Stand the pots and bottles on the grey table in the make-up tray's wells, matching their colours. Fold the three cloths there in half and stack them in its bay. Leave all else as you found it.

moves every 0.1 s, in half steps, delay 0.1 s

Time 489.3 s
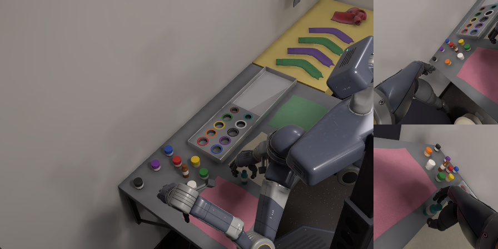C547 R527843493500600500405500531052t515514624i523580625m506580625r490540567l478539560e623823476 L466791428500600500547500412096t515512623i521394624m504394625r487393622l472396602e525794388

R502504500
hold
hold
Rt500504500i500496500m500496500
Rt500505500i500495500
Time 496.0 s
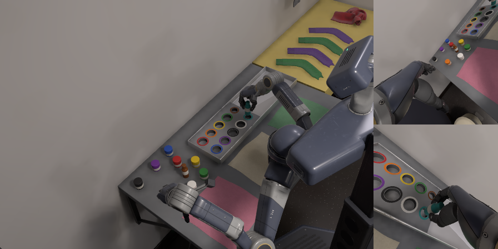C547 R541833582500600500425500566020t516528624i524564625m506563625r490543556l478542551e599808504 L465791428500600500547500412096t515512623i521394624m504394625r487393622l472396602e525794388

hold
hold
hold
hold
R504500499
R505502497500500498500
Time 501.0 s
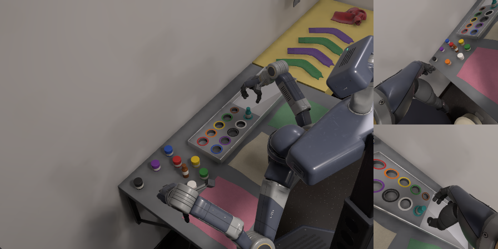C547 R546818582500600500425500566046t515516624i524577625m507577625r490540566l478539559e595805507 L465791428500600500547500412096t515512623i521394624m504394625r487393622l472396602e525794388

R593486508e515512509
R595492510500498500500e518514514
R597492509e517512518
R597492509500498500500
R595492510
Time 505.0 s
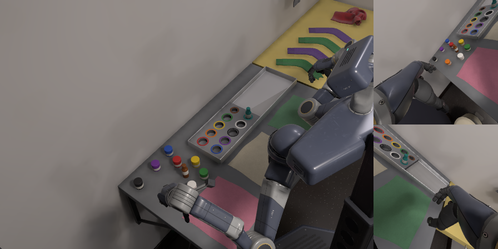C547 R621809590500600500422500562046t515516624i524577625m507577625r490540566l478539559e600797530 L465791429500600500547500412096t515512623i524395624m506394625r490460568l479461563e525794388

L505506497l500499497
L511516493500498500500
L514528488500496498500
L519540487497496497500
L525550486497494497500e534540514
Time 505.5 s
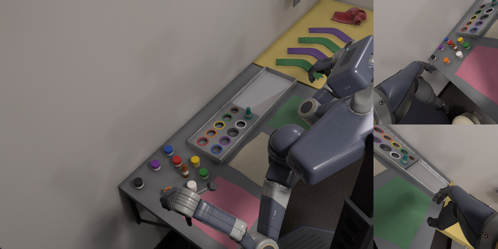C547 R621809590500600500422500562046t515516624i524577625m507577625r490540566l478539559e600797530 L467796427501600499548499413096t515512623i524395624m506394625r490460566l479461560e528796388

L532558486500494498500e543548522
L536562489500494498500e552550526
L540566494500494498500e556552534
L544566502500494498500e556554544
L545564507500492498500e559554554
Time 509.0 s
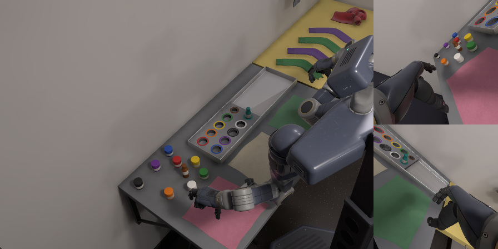C547 R622809590500600500422500562046t515516624i524577625m507577625r490540566l478539559e600797530 L486820445473596504572522435096t515512623i524396625m506394625r490460566l479461560e556827462

L496498516500500498500t500487500i500511500m500512500
L495496520499498496500t500488500i500511500m500512500
L490496527501498496500t500487500i500511500m500512500
L486496536501498496500t500494500i500504500m500511500
L484496545499498494500t500495500i500503500m500505500
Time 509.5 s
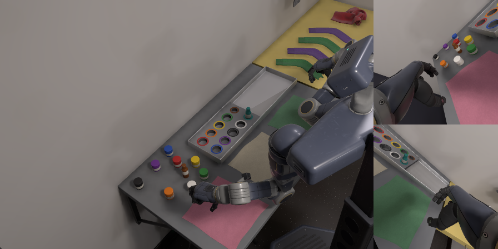C547 R622809590500600500422500562046t515516624i524577625m507577625r490540566l478539559e600797530 L485819451476597504573521435060t515492624i524418626m506414625r490460566l479461560e557827462

L482494554500496492500t499500500m501500500
L478494561500496490500t500493500i500505500m500502500r500500499l500500499
L474494570500496490500t500498500i500501500m500501500r501500500
L472494577500496490500t501494500i500503500m500504500r500500499
L471496581500496490500t500501500i500498500m500501500r500500501e480474563
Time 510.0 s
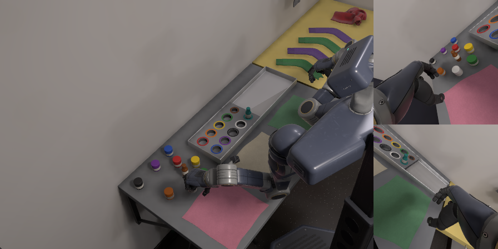C547 R622809590500600500422500562046t515516624i524577625m507577625r490540566l478539559e600797530 L479819467484599502577513438048t515485624i524422626m506420625r490460565l478461559e553826467

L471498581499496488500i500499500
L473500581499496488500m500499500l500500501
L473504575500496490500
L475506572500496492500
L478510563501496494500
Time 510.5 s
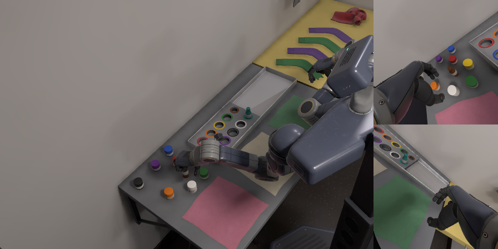C547 R622810590500600500422500562046t515516624i524577625m507577625r490540566l478539559e600797530 L471819489496600500580503441049t515486624i524421626m506421625r490460566l478461560e548818482

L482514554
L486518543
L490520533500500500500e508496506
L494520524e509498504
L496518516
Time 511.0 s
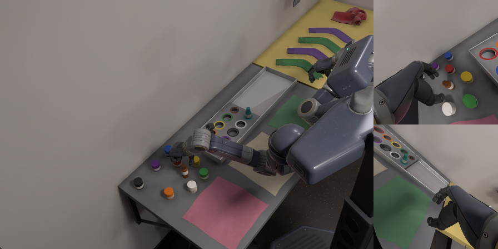C547 R622809590500600500422500562046t515516624i524577625m507577625r490540566l478539559e600797530 L466823503500600500582500442049t515486624i524421626m506421625r490460566l478461560e548816486

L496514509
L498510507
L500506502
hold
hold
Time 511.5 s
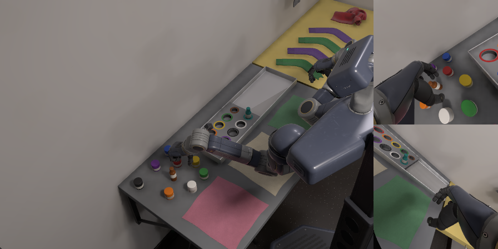C547 R622809590500600500422500562046t515516624i524577625m507577625r490540566l478539559e600797530 L465827506500600500582500442049t515486624i524421626m506421625r490460566l478461560e550816485

hold
L495498497
L489498497
L480498495
L471500491
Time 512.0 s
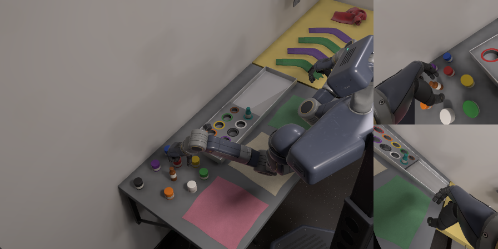C547 R622809590500600500422500562046t515516624i524577625m507577625r490540566l478539559e600797530 L463827506500600500582500442049t515486624i524421626m506421625r490460566l478461560e549816486

L464500488
L460502487
L465508490
L473514492
L486512493500500500500
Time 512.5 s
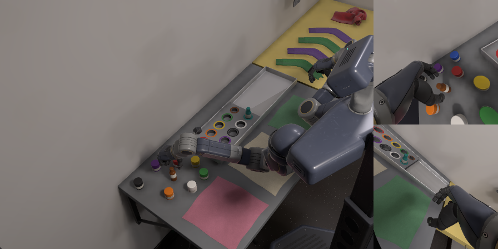C547 R621809590500600500422500562046t515516624i524577625m507577625r490540566l478539559e600797530 L453829504500600500581500442049t515486624i524421626m506421625r490460566l478461560e541813488

L497510497
hold
hold
hold
L501504498
L501508498
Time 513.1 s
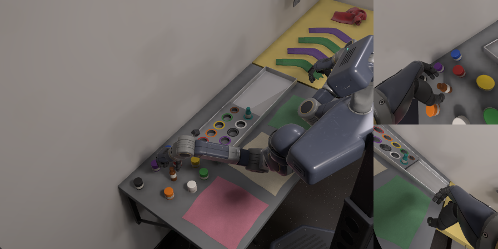C547 R622809590500600500422500562046t515516624i524577625m507577625r490540566l478539559e600797530 L452831503500600500581500442049t515486624i524421626m506421625r490460566l478461560e540813487

L502516500
L502524500
L502532500
L502536500e513508493
L504534499
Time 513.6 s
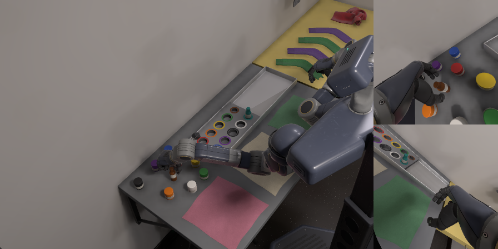C547 R622809590500600500422500562046t515516624i524577625m507577625r490540566l478539559e600797530 L452837503500600500581500442049t515486624i524421626m506421625r490460566l478461560e542815485

L502528500
L501520498
L501512498
hold
hold
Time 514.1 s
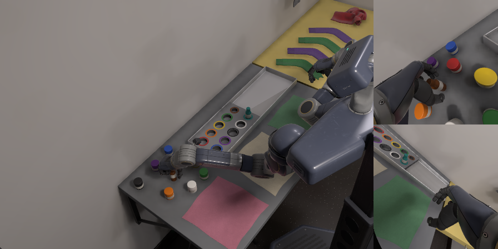C547 R621809590500600500422500562046t515516624i524577625m507577625r490540566l478539559e600797530 L452844503500600500581500442049t515486624i524421626m506421625r490460566l478461560e544817483

Lt500495500i500505500m500504500
Lm500505500
Lt500495500i500506500m500505500
Lt500496500i500506500m500505500
Lt500496500i500506500m500505500
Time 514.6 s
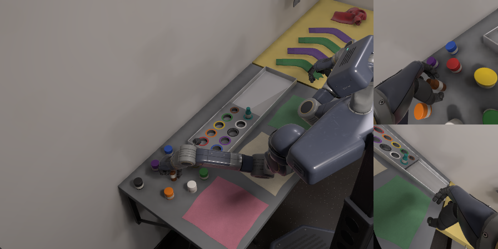C547 R621809590500600500422500562046t515516624i524577625m507577625r490540566l478539559e600797530 L452844503500600500581500442039t515481624i524427626m506426625r490460566l478461560e544817483

Lt500496500i500506500m500505500
Lt500496500i500506500m500505500
Lt500495500i500506500m500505500
Lt500495500i500506500m500505500
Lt500495500i500507500m500505500
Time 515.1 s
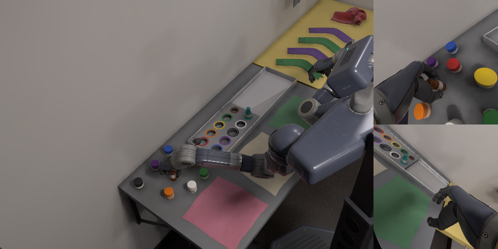C547 R621809590500600500422500562046t515516624i524577625m507577625r490540566l478539559e600797530 L452844503500600500581500442025t515475625i524436626m506434625r490460566l478461560e544817483

Lt500499500i500502500m500505500
Lt500495499i499503499m500502499r500500499l501500499
Lt501488497i499505498m500503498r500500497l501500497
Lt501483495i499507497m500505497
Lr500500497
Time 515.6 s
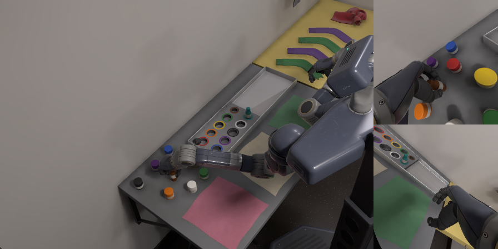C547 R621809590500600500422500562046t515516624i524577625m507577625r490540566l478539559e600797530 L452844503500600500581500442021t515473624i524439626m506436625r490460565l479461558e544817483

Li498509497m500508497r500500497l501500498
Ll501500498
Lr500500497l500500498
Lr500500497l500500498
hold
L501492498r500499497l500499498
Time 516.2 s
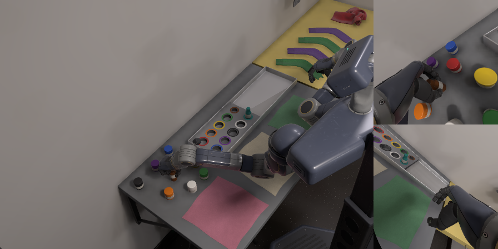C547 R621809590500600500422500562046t515516624i524577625m507577625r490540566l478539559e600797530 L452844503500600500581500442020t515473624i524439625m506436625r490460560l479460555e544817483

L501486498
L502482500
L502480500t502485496r500499499l500499498
L501478498
L501476498
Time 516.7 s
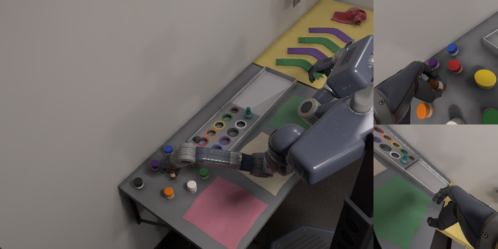C547 R621809590500600500422500562046t515516624i524577625m507577625r490540566l478539559e600797530 L452841503500600500581500442020t515473624i524439625m506436625r490459557l478459552e544816484

L500472500r499499499
L502466500
L504462501
L507460504
L511456512500502500500
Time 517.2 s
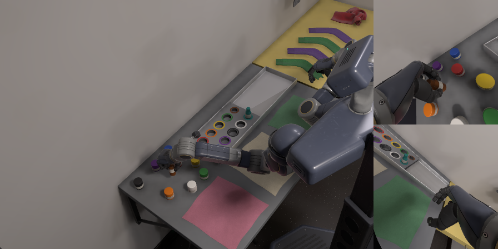C547 R621809590500600500422500562046t515516624i524577625m507577625r490540566l478539559e600797530 L452833503500600500582500442020t515473624i524439625m506436625r490458556l478459551e541814487

L517456520500506500500
L529466532502508500500e509486520
L537476542500508500500
L543486551500508500500
L547496556500508500500
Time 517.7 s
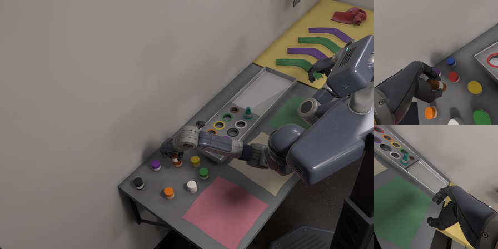C547 R621809590500600500422500562046t515516624i524577625m507577625r490540566l478539559e600797530 L458823511500600500579500438020t515473624i524439625m506436625r490458556l478459551e543811491

L549500558500510500500
L552498561500510500500
L556498567500510498500
L558498570501512498500
L560500570502512500500e534496506
